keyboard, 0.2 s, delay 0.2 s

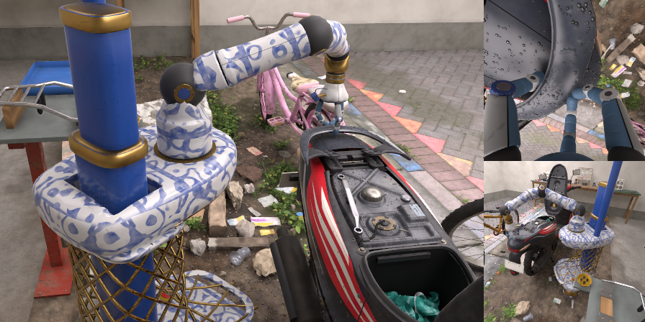R 310 657 1420, 2 99 -12, -16 12 98, 40, tips 0 -42 146, 7 19 139, -7 20 139. Base. Camera 705, 1 49 87, 100 -3 0

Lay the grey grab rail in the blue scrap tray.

> r7 x15 thumb 0 -2 1 index 2 1 1 middle -1 1 2
